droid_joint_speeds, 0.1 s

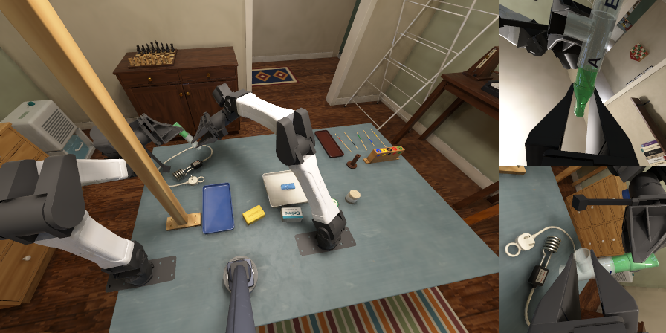R joints 31 45 52 50 31 51, 410 101 192, -20 88 -43, 15 46 87, 20. L joints -2 2 136 -67 30 41, 441 150 235, 51 -85 16, 81 41 -42, 22. Camera -85 -13 640, 62 -10 -78, -16 -99 0

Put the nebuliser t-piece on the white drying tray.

[0.04, 0.00, -0.05, 0.03, 0.17, 0.10, 0.86, 0.00, 0.02, 0.02, 0.09, 0.00, -0.13, 0.84]
